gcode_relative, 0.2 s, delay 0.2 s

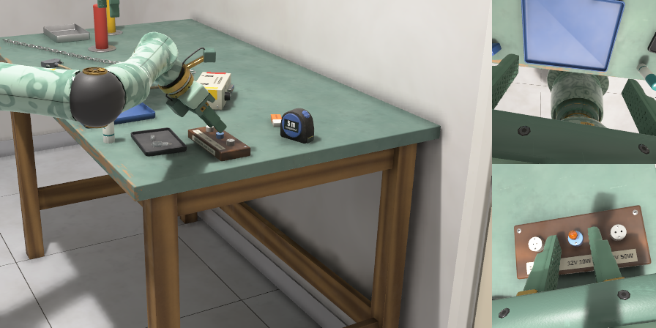R 681 -173 54, 63 10 -77, 16 -99 0, 30. L 542 147 249, 0 0 -100, 0 -100 0, 110. Camera 146 -1589 581, 36 85 -38, 92 -39 1

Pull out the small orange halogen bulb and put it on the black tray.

G4 P0
